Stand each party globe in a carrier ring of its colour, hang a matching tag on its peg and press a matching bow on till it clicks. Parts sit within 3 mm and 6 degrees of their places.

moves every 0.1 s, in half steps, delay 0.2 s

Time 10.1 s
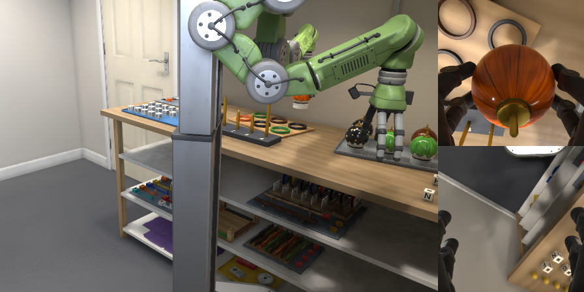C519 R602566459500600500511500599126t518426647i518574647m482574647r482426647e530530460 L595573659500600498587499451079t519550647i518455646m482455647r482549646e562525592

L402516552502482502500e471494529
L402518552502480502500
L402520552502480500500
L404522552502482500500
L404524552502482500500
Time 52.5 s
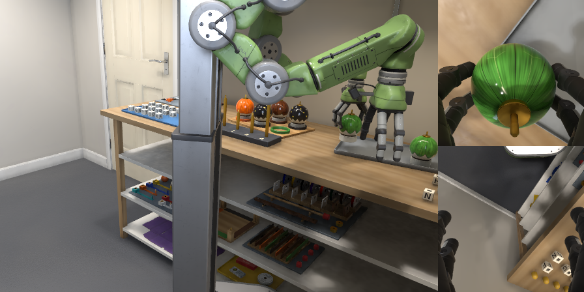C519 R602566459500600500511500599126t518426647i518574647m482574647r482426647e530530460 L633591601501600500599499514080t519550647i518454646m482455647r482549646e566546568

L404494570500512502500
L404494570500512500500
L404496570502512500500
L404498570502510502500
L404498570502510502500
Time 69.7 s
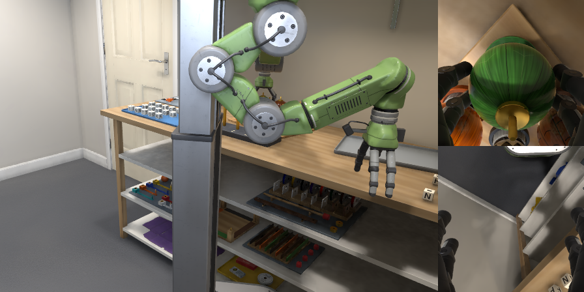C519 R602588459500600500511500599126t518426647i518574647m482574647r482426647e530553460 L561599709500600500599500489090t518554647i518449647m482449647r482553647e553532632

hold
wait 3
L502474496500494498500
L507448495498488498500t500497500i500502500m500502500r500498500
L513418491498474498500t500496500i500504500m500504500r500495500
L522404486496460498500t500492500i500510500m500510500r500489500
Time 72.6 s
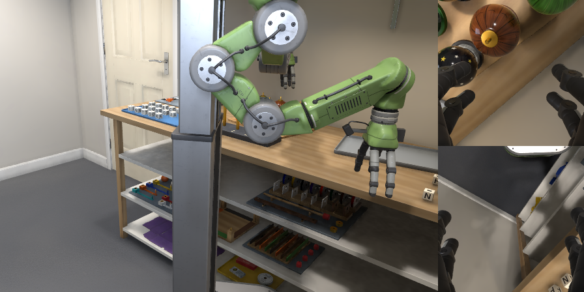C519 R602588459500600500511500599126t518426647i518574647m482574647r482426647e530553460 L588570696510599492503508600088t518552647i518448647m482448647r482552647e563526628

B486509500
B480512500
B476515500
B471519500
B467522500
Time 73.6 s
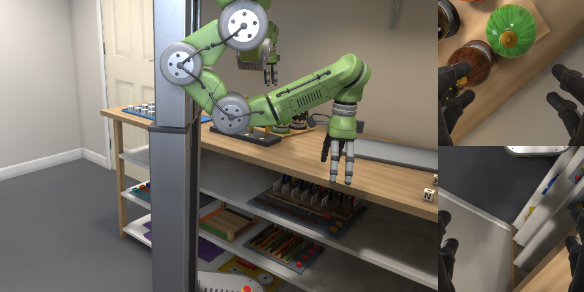C519 R581589477500600500511500599126t518426647i518574647m482574647r482426647e509553477 L568570713510599492503508600088t518552647i518448647m482448647r482552647e542526646

B445535501
B443537501
B440539500
B438540500
B437541500
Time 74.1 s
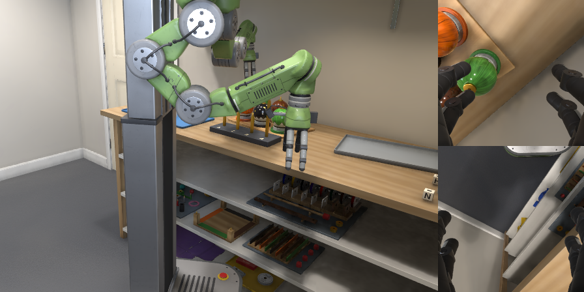C519 R559588495500600500511500599126t518426647i518574647m482574647r482426647e484553497 L545570731510599492503508600088t518552647i518448647m482448647r482552647e517526666

B436541500
B435542500
B434542500
B434542500
B435542500
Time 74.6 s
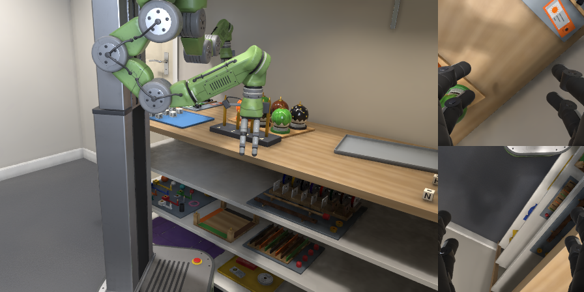C519 R526588522500600500511500599126t518426647i518574647m482574647r482426647e454553522 L512570759510599492503508600088t518552647i518448647m482448647r482552647e487526691

B435542500
B436542500
B437540500
B439539501
B442537501
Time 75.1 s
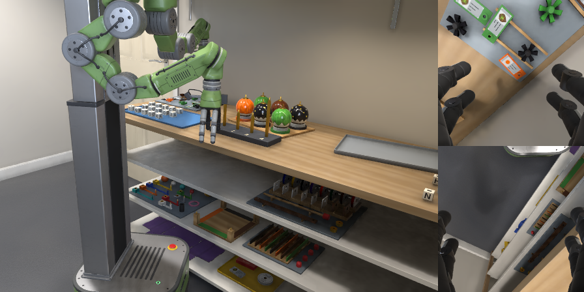C519 R495588547500600500511500599126t518426647i518574647m482574647r482426647e423553548 L481570784510599492503508600088t518552647i518448647m482448647r482552647e456526716

B444536500
B447534500
B450533500
B454530500
R500500498 B458527500
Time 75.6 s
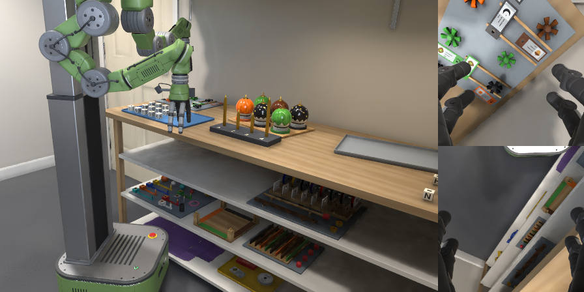C519 R469588568500600500511500599126t518426647i518574647m482574647r482426647e395553570 L456570805511599492503508600088t518552647i518448647m482448647r482552647e428526739

B461525500
B465523500
B470520500
B474516500
B479513500
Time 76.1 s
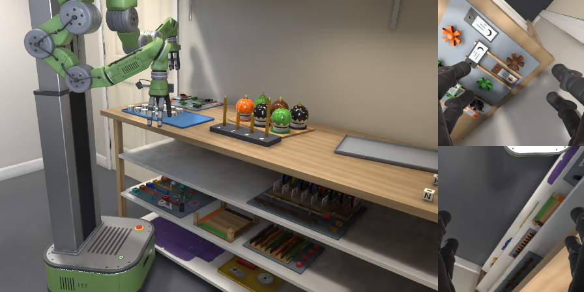C519 R447588586500600500511500599126t518426647i518574647m482574647r482426647e375553586 L433570823511599492503508600088t518552647i518448647m482448647r482552647e408526755

B484510500
B489508500
B493504500
hold
hold
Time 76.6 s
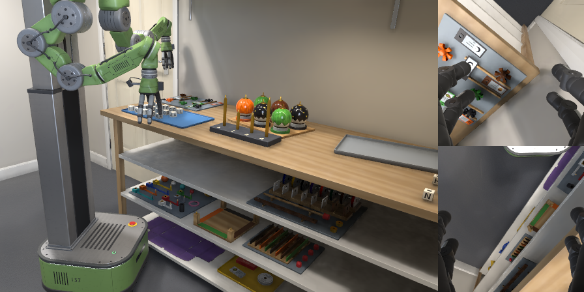C519 R438588594500600500511500599126t518426647i518574647m482574647r482426647e366553594 L424570831511599492503508600088t518552647i518448647m482448647r482552647e399526762

hold
L511506491496478500500
L521516488492456501500
L530522483490442501500
L534522481490438503500
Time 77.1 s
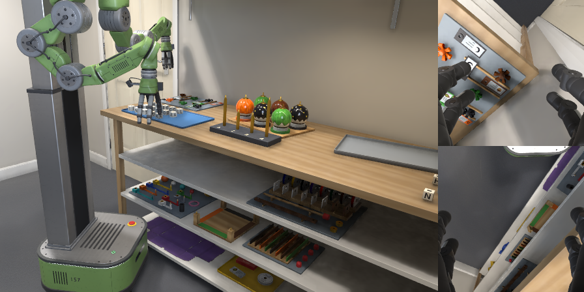C519 R438589594500600500511500599126t518426647i518574647m482574647r482426647e365553594 L424570830511599492497509600088t518552647i518448647m482448647r482552647e399526763

L534524479490436503500
L534522479488436503500
L534522479488434503500
L532520481488436503500
L532524481488436503500
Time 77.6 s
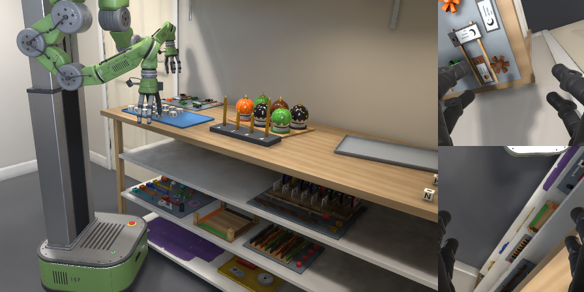C519 R437588594500600500511500599126t518426647i518574647m482574647r482426647e365553594 L433577826514598489446517582088t518552647i518448647m482448647r482552647e402534762

L534524479486436503500
L534522481485436504500
L532520481485436504500
L532522479485434504500
L532522479483436504500
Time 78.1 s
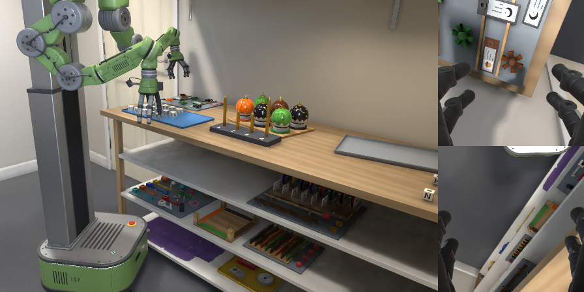C519 R437588594500600500511500599126t518426647i518574647m482574647r482426647e365553594 L442583821518597486410522537088t518552647i518448647m482448647r482552647e405541760

L534522481483436506500
L534522481483436506500
L534524479483436506500
L532522481483436506500
L532522481481436508500
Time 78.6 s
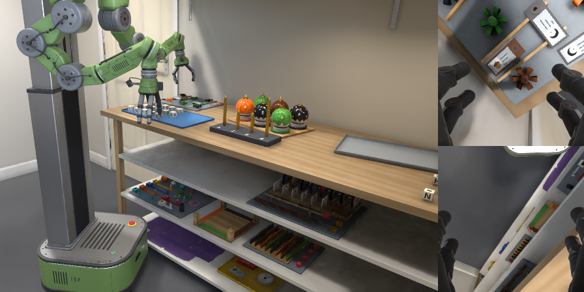C519 R437588594500600500511500599126t518426647i518574647m482574647r482426647e365553594 L452589817521596483404517479089t518552647i518448647m482448647r482552647e409545758

L532524481481438508500
L528524483483444506500
L524522486487454505500
L513512491494474503500
L503502494498490500500
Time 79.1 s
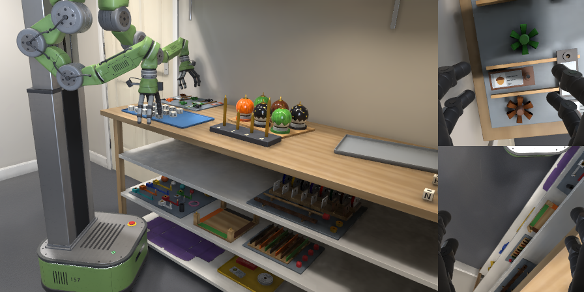C519 R437588594500600500511500599126t518426647i518574647m482574647r482426647e365553594 L461596812524595480429503430089t518552647i518448647m482448647r482552647e412546756

hold
hold
hold
hold
L496498500
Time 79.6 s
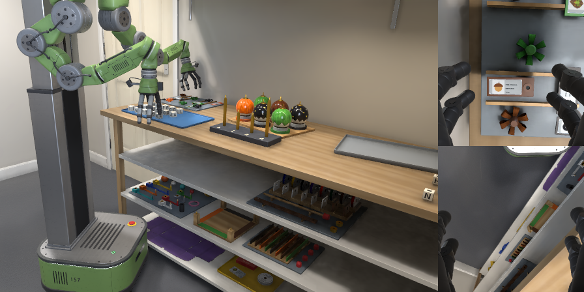C519 R437588594500600500511500599126t518426647i518574647m482574647r482426647e365553594 L463598811526595480438500422089t518552647i518448647m482448647r482552647e412547755

hold
L496496500
L496496500
hold
hold
L494514499
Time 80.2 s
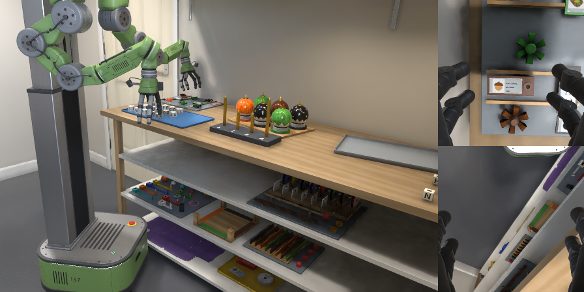C519 R437588594500600500511500599126t518426647i518574647m482574647r482426647e365553594 L462598812526595480438500422089t518552647i518448647m482448647r482552647e412547755

L492530503
L492542503
L494544503500500502500
L494540499
L498528498t500496500i500502500m500502500r500497500
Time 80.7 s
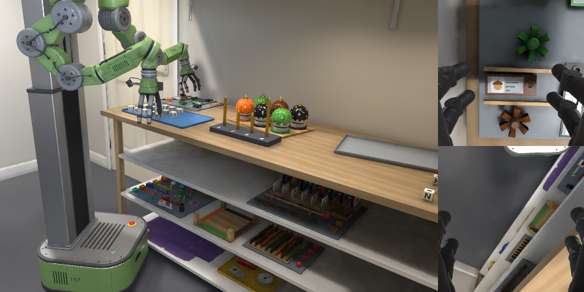C519 R437588594500600500511500599126t518426647i518574647m482574647r482426647e365553594 L461602812525595480438500422089t518552647i518448647m482448647r482552647e411547756

L498518498t500490500i500508500m500507500r500492500
L498508498t500488500i500511500m500511500r500488500
Li500512500m500511500r500488500
Lt500495500i500512500m500499500r500488500
L496500498t500497500i500505500r500489500
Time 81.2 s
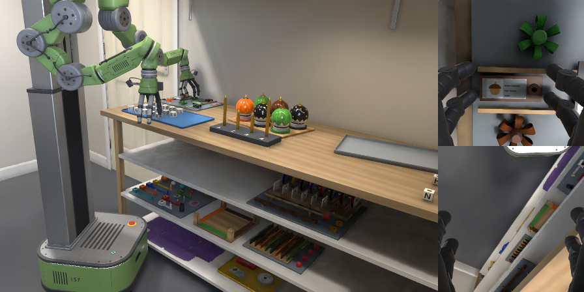C519 R437588594500600500511500599126t518426647i518574647m482574647r482426647e365553594 L461610813525595480438499422073t518543647i518455647m482451647r482547646e412547756

Lt500496500i500505500r500495500
Lt500495500r500495500
Lt500499500i500501500r500499500
Lt500496499i500507499m500508500r500492499
Lt500492498i500513497m500515499r500485498
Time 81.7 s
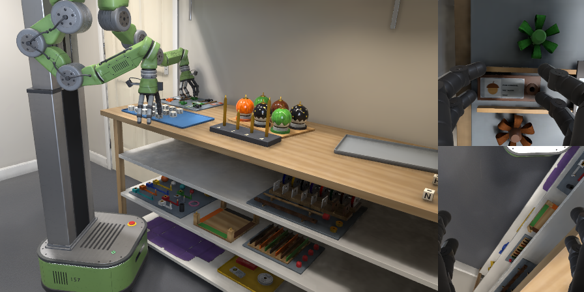C519 R437588594500600500511500599126t518426647i518574647m482574647r482426647e365553594 L461610813524595480438499422054t518536647i518465647m482450647r482538646e412547756

Lt500488498i500518496m500520499r500481497
Lt500491498i500513497
L499496494500502498500t500506501i500489502m500516500r500502501
L503480488504512496500t500509502i500485503m500519499
L510462481509526493500m500521499
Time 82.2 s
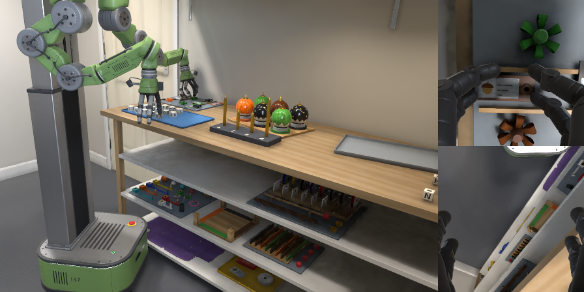C519 R438588594500600500511500599126t518426647i518574647m482574647r482426647e365553594 L461610813525595480438500422029t518525645i518480644m482452647r482532646e412547756

L519454472517544490500m500518498
L524458462521558490500m500517497r500492499
L526464461521564490500m500505499
L526468461521566488500m500495501r500498500
L524472460521566488500m500492501
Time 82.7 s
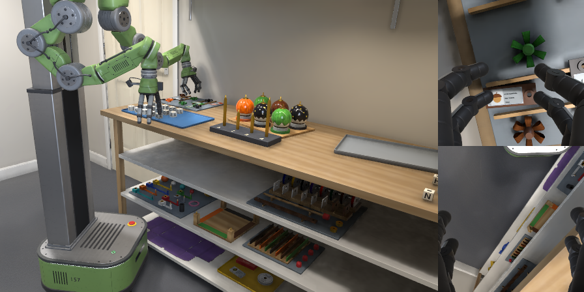C519 R437588594500600500511500599126t518426647i518574647m482574647r482426647e365553594 L465603808525595483418511443049t518533647i518467646m482474646r482535647e412553751

L524474462521564490500m500494501
L526474463523564492500
L526474461523566492500
L526474459521566492500
L526474461521566492500
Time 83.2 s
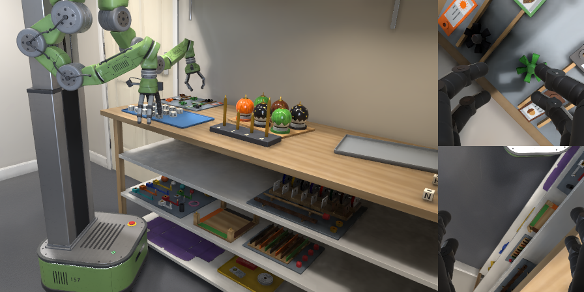C519 R437588594500600500511500599126t518426647i518574647m482574647r482426647e365553594 L471596799525596487403525495050t518533647i518467646m482468646r482533647e415557744

L526476461523566494500
L526474461523566494500
L526474461523566494500
L526474461523566496500
L524476460523566496500
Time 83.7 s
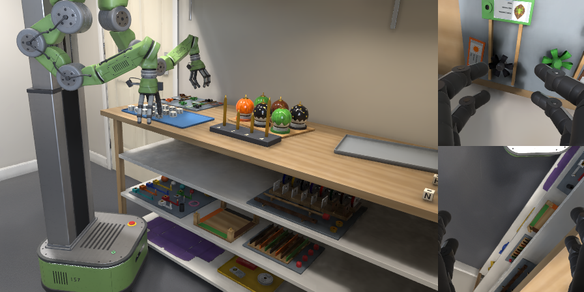C519 R437588594500600500511500599126t518426647i518574647m482574647r482426647e365553594 L479590788525597493423524559050t518533647i518467646m482467647r482533647e418558738

L526474463523566496500
L526476463522566498500
L526474461522564498500
L524476460522566500500
L524474460522566500500
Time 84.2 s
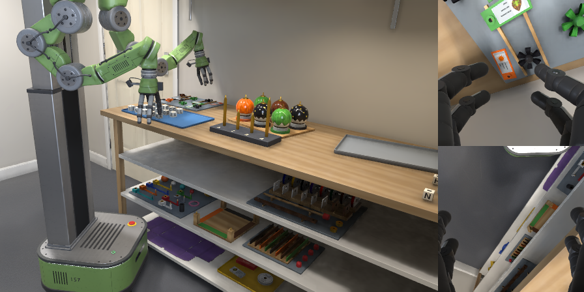C519 R437588594500600500511500599126t518426647i518574647m482574647r482426647e365553594 L486583779525597498471510595050t518533647i518467646m482467647r482533647e421558732

L526474461522566500500
L526474461522564500500
L526476461522566502500
L524474460524566503500
L524474460524566503500
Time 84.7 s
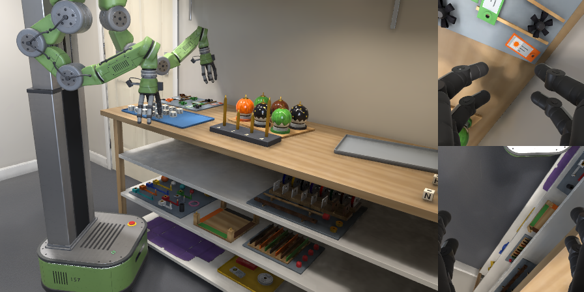C519 R437588594500600500511500599126t518426647i518574647m482574647r482426647e365553594 L493578769525597502528490595050t518533647i518467646m482467647r482533647e425555727

L526474461522566502500
L526474461522566504500
L526474461521564506500
L524476460523564506500
L524476462521562506500
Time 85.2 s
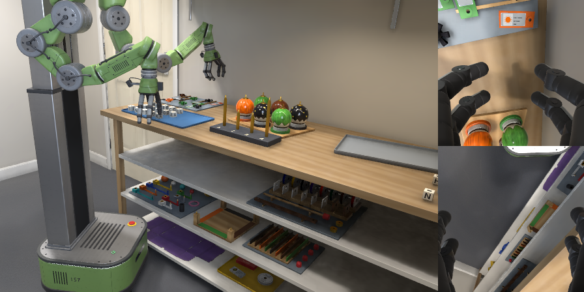C519 R437588594500600500511500599126t518426647i518574647m482574647r482426647e365553594 L500572761525597507573476565050t518533647i518467646m482467647r482533647e428551721

L519480468518554504500
L515482475514540503500
L507490487508522503500
L501494494504508500500
hold
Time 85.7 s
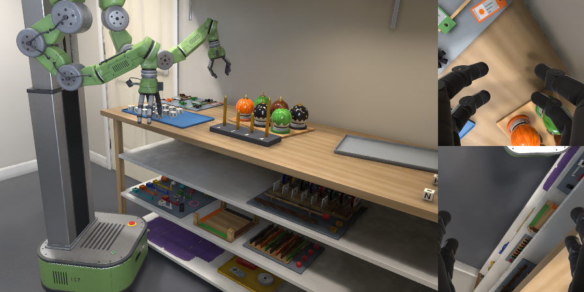C519 R438588594500600500511500599126t518426647i518574647m482574647r482426647e365553594 L506567752525596511595473514050t518533647i518467646m482467647r482533647e431546716

hold
L498498500
B505496500
B516489500
B528481501
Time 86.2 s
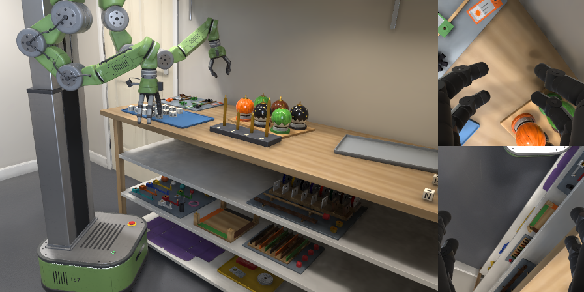C519 R437588594500600500511500599126t518426647i518574647m482574647r482426647e365553594 L507566751525596513596474507050t518533647i518467646m482467647r482533647e431546716

B538474501
B546469500
B552465500
B555463501
B554464501
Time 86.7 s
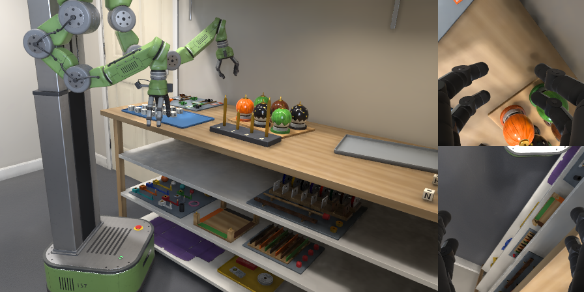C519 R451588582500600500511500599126t518426647i518574647m482574647r482426647e379553583 L520566740525596512596474508050t518533647i518467646m482467647r482533647e445546704

B550466500
B544470500
B536475501
B526483501
B514491500
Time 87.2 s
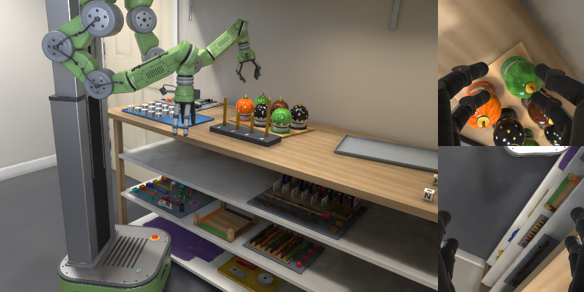C519 R476589561500600500511500599126t518426647i518574647m482574647r482426647e403553562 L545566718525596513596474508050t518533647i518467646m482467647r482533647e469546683

hold
hold
hold
hold
hold
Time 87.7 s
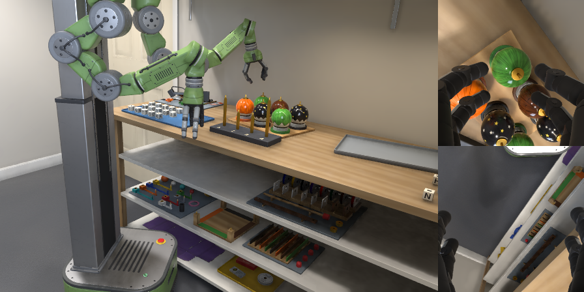C519 R482588556500600500511500599126t518426647i518574647m482574647r482426647e409553556 L551566714525596513596474508050t518533647i518467646m482467647r482533647e475546678

hold
hold
hold
hold
hold
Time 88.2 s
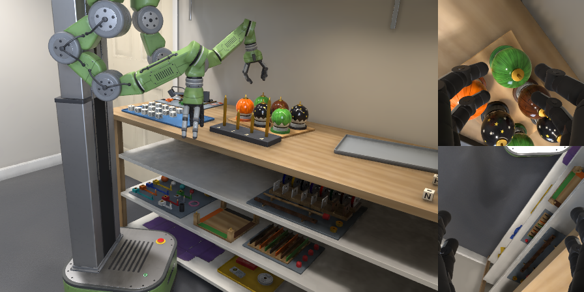C519 R482589556500600500511500599126t518426647i518574647m482574647r482426647e410553556 L552566713525596513596474508050t518533647i518467646m482467647r482533647e476546678

L507502487508520503500
L517508474514540505500
L522510466519552508500
L522510464519558508500
L522512462521560508500
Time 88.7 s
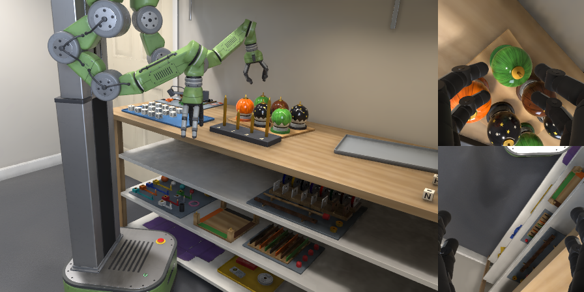C519 R482588557500600500511500599126t518426647i518574647m482574647r482426647e410553556 L553567711525596514597476494050t518533647i518467646m482467647r482533647e476546677

L522512462521560510500
L524512464521558510500
L524512466519556510500
L519514470515548508500
L512512477514536505500
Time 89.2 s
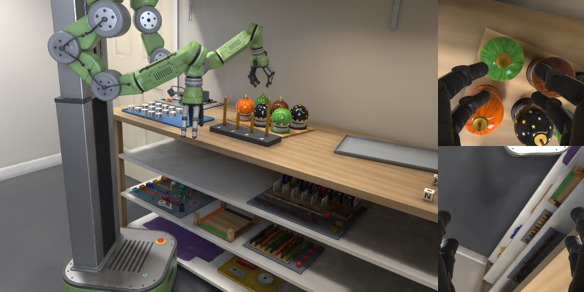C519 R482588556500600500511500599126t518426647i518574647m482574647r482426647e410553556 L559570703525595518581490442050t518533647i518467646m482467647r482533647e478546671

L505506486508520503500
hold
L498498500500502500500
hold
hold
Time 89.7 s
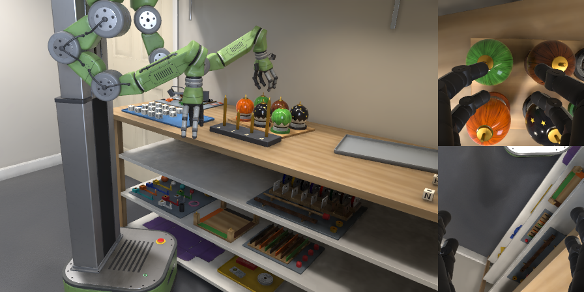C519 R482588556500600500511500599126t518426647i518574647m482574647r482426647e410553556 L563573698525595520563500422050t518533647i518467646m482467647r482533647e479546668

hold
hold
L485494512496486498500t500495500i500505500m500505500r500495500
L471492529490470497500
L457488548485456494500t500495500m500505500r500495500
L450484559483446492500t500498500
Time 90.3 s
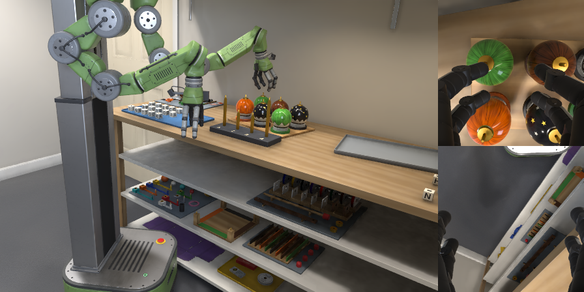C519 R482589556500600500511500599126t518426647i518574647m482574647r482426647e410553556 L562573699525595520565499424048t518532647i518468646m482468647r482532647e478546669

L447486561483442494500t500494499i500507499m500508498r500492498
L450488557485446494500t500499500i500501500m500502500r500498500
L459488544488456497500t500495499i500507499m500507499r500493499
L471492531492468497500t500501501i500499501m500498501r500502501
L484494516496484500500
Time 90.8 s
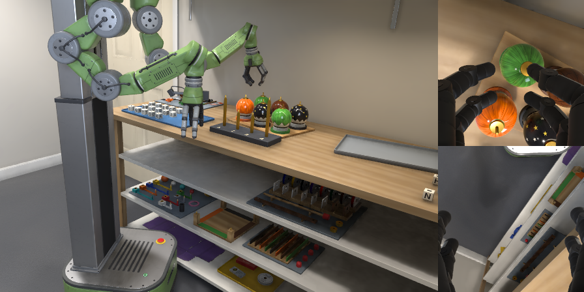C519 R482588556500600500511500599126t518426647i518574647m482574647r482426647e410553556 L550570713522596517591486461033t518525646i518475646m482476646r482524646e474547676

hold
Lt500501500m500498500r500502500
hold
hold
hold
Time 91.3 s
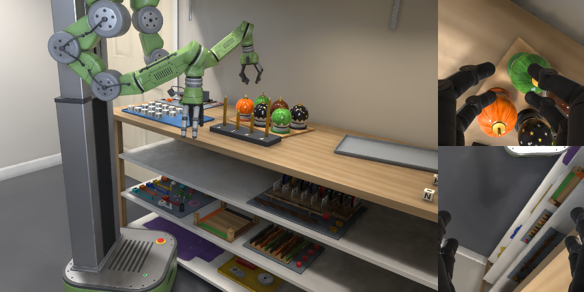C519 R482588556500600500511500599126t518426647i518574647m482574647r482426647e410553556 L547569717521596516595484475035t518525647i518475647m482475647r482526647e473546678

B497502500
B487509500
B472518499
B460525499
B454529499
B455529500
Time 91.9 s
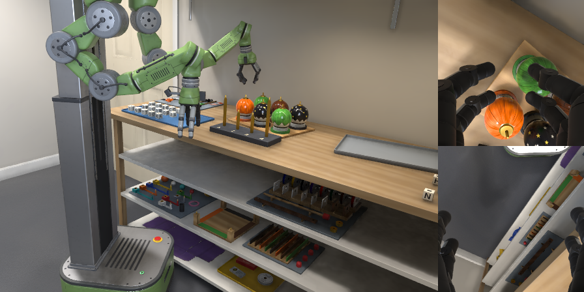C519 R477589560499600501511499599126t518426647i518574647m482574647r482426647e405553560 L542569721520597517595485475035t518526647i518474647m482474646r482526647e468546682

B462524500
B475515500
hold
hold
hold
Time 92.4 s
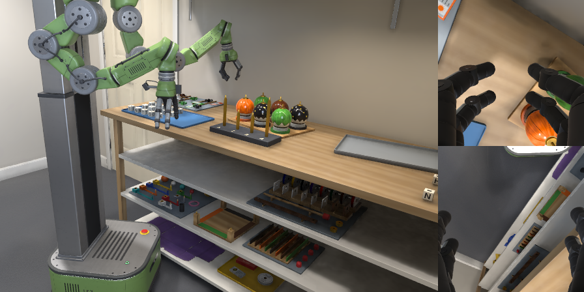C519 R456588577501600499511501599126t518426647i518574647m482574647r482426647e386553575 L521569737521596516595483475035t518526647i518474647m482474646r482526647e450546696

hold
hold
hold
hold
hold
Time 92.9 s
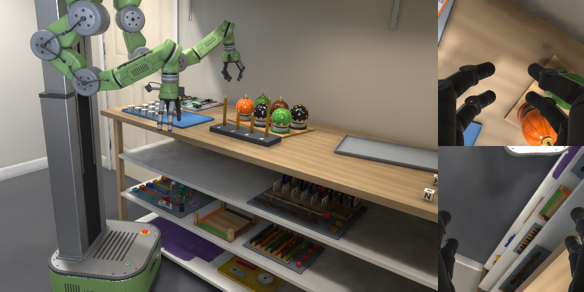C519 R459589575500600500511500599126t518426647i518574647m482574647r482426647e386553575 L524569735521596516595484475035t518526647i518474647m482474646r482526647e450546696

hold
hold
L496498500500498500500
L482502516496484498500
L468508533492470497500
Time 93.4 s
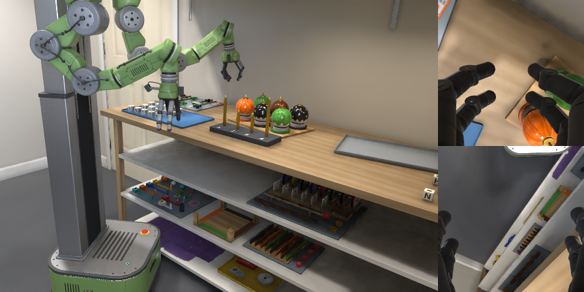C519 R459589575500600500511500599126t518426647i518574647m482574647r482426647e386553575 L524569735520597516595484475035t518526647i518474647m482474646r482526647e450546696

L455516550486454497500
L447520561485442494500
L443522566485434494500
L441522566484434496500
L441520566486434499500
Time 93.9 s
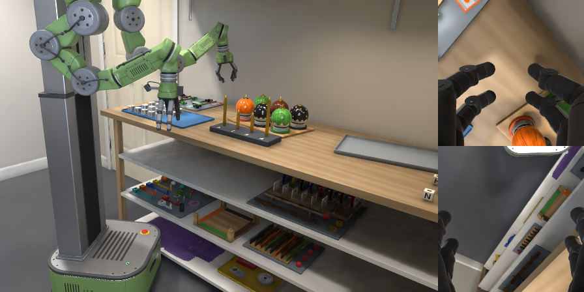C519 R458588575500600500511500599126t518426647i518574647m482574647r482426647e386553575 L514573747518597514597480512035t518526647i518474647m482474646r482526647e446548701

L441520566486434499500
L441520566488436497500
L441520568488436497500
L441522566488434499500
L443520566490434499500
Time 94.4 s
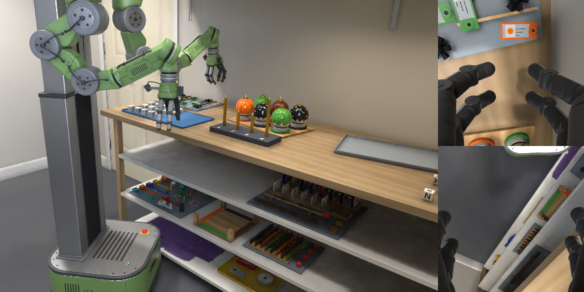C519 R458588575500600500511500599126t518426647i518574647m482574647r482426647e386553575 L499579764514598510573483566035t518526647i518474647m482474646r482526647e441551710

L443520566490434501500
L441520566490434501500
L441520566492434501500
L441522566492434501500
L441520566492434501500
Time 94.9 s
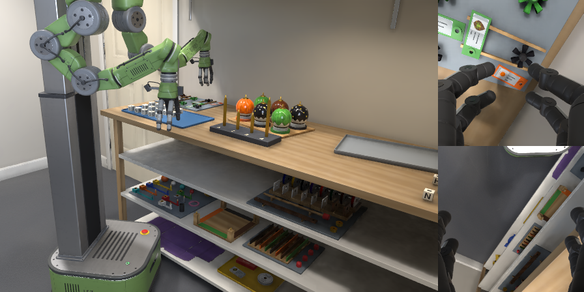C519 R459588575500600500511500599126t518426647i518574647m482574647r482426647e386553575 L484585782509599506522492597035t518526647i518474647m482474646r482526647e437552720

L441520566494434501500
L441520566496432502500
L441520564496434502500
L443522564496434504500
L447522561496438504500
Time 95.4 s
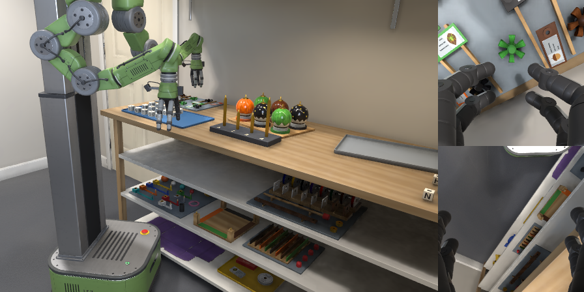C519 R458588575500600500511500599126t518426647i518574647m482574647r482426647e386553575 L469591800504600503464498593035t518526647i518474647m482474646r482526647e433549731

L457518548498450502500
L468514533500466502500
L482508514500482500500
hold
L498498498502500500500
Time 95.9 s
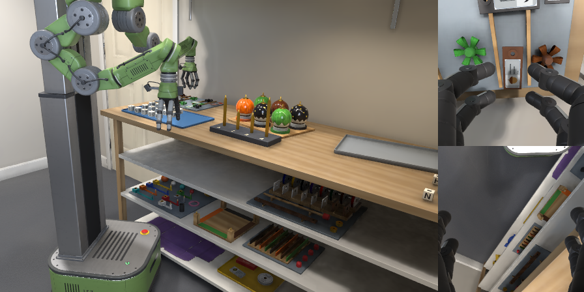C519 R458588575500600500511500599126t518426647i518574647m482574647r482426647e386553575 L459597813501600500428500569035t518526647i518474647m482474646r482526647e429542741

hold
L500496496t500498500i500502500m500502500r500498500
L513486487t500496499i500505499m500505499r500495499
L533476475500502500500t500498500i500502500m500502500r500498500
L559480458500504500500
